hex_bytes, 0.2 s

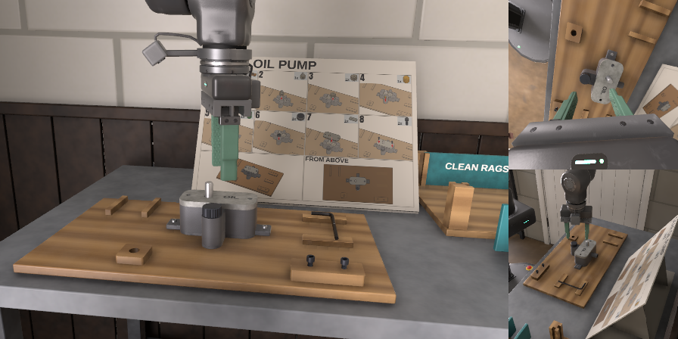R -38 147 553, 0 100 1, -25 -1 97, 60. Camera 272, 1 27 96, 100 -3 0

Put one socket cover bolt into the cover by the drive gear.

6F36547EF80E81643BBB9
